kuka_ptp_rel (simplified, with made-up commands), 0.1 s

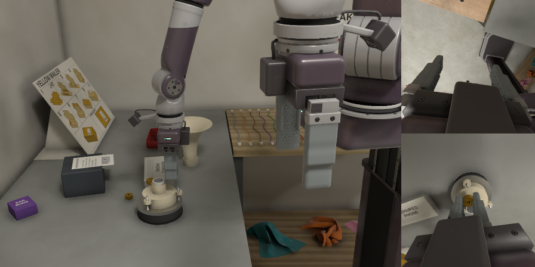R joints -20 36 40 86 -1 18 -151, 419 -60 933, 2 0 -100, 15 99 1, 21. L joints 51 -1 31 95 0 55 -51, 276 461 1195, -1 0 -100, 0 -100 0, 94. Torso joints 844. Base. Camera 429 900 1399, -8 -93 -36, -99 10 -3

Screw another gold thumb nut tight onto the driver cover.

R: PTP_REL {A1 -0.31, A2 -0.38, A3 0.46, A4 0.57, A5 -0.42, A6 -0.83, A7 -3.16}
R: GRIP(14.7)
